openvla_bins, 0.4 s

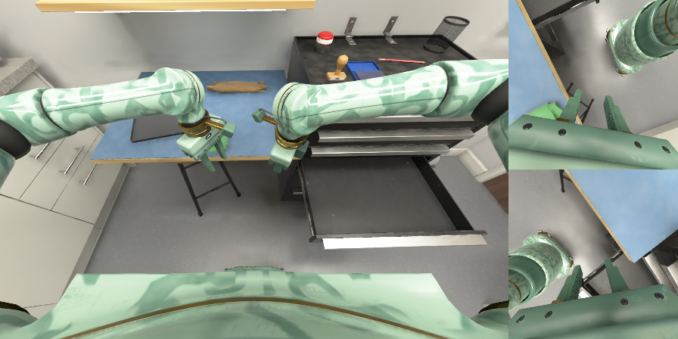R 77 -23 485, -1 39 92, 41 -84 36, 42. L -107 -24 486, 17 58 80, -57 72 -41, 41. Base. Head 0 58. Camera 1301, 0 -53 -85

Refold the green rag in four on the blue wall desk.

128 128 128 128 128 128 97 128 128 128 128 128 128 94 147 144 124 128 128
